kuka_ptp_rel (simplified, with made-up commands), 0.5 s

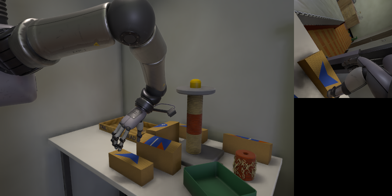R joints 123 68 28 110 -56 -84 -160, 306 -262 844, 0 26 -97, -100 2 0, 72, tips 13 -3 104, 18 81 106, 3 83 105, -10 82 102. Torso joints 759. Base. Camera -69 -677 1090, 73 66 -17, 66 -75 -1

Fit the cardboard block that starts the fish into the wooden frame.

PTP_REL {A1 -8.09, A2 -4.23, A3 0.14, A4 -3.96, A5 0.60, A6 6.83, A7 -3.25}
GRIP(69.4)
SET_thumb({thumb_x -0.1, thumb_y -2.0, thumb_z -0.5})
SET_index({index_x -0.1, index_y -0.6, index_z -0.6})
SET_middle({middle_x 0.1, middle_y -1.8, middle_z 0.0})
